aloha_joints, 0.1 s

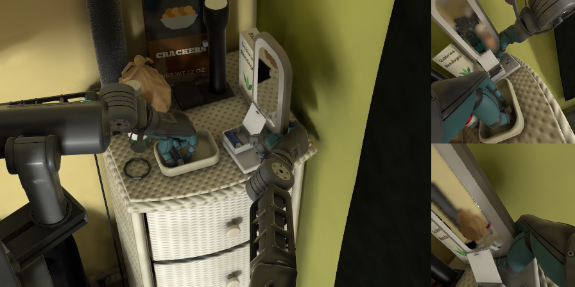R joints 76 -9 -89 35 -157 16 -46, 775 191 44, 31 85 -42, 94 -33 3, 18, tips 13 29 122, 17 61 125, 4 62 124, -13 62 120. L joints 59 64 -59 108 61 -60 27, 582 282 22, 4 -1 -100, -96 28 -5, 8, tips 15 -30 124, 16 -63 125, 7 -43 71, -10 -41 64. Torso joints 696. Base. Camera -44 -521 1171, 45 50 -74, 73 -69 -2
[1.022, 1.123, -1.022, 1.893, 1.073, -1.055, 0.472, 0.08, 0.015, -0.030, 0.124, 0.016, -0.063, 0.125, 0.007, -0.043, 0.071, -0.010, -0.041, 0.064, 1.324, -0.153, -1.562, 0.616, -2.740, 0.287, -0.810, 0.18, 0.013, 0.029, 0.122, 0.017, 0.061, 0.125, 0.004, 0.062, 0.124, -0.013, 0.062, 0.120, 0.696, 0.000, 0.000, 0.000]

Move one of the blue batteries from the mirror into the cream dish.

[1.027, 1.126, -1.017, 1.900, 1.077, -1.061, 0.475, 0.08, 0.015, -0.030, 0.124, 0.015, -0.063, 0.125, 0.006, -0.043, 0.073, -0.010, -0.040, 0.066, 1.319, -0.149, -1.577, 0.626, -2.696, 0.293, -0.824, 0.03, 0.022, 0.062, 0.107, 0.020, 0.039, 0.115, 0.005, 0.051, 0.120, -0.013, 0.060, 0.120, 0.696, 0.000, 0.000, 0.000]
